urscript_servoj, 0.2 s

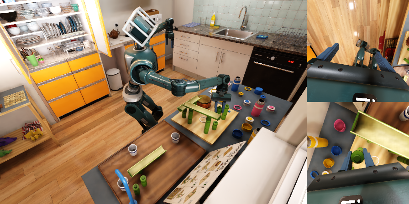R joints 92 49 -96 70 -106 98 -59, 541 -440 198, -7 -36 -93, -98 20 0, 31. L joints 146 80 -110 119 -63 115 -116, 302 359 388, 1 0 -100, 34 -94 1, 110. Torso joints 364. Base. Camera 131 -1189 896, -2 79 -62, 100 -3 -6
servoj([1.6138, 0.8579, -1.6720, 1.2157, -1.8418, 1.7114, -1.0280]) # right
rq_move(183) # right
servoj([2.5560, 1.3929, -1.9216, 2.0761, -1.0994, 2.0154, -2.0313]) # left
rq_move(0) # left
set_torso([0.364])
set_base([0.000, 0.000, 0.0000])

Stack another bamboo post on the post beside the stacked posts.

servoj([1.5561, 0.8549, -1.6812, 1.2110, -1.8565, 1.6490, -1.0087]) # right
rq_move(197) # right
servoj([2.5560, 1.3940, -1.9216, 2.0765, -1.0996, 2.0157, -2.0316]) # left
set_base([0.000, 0.000, -0.0003])
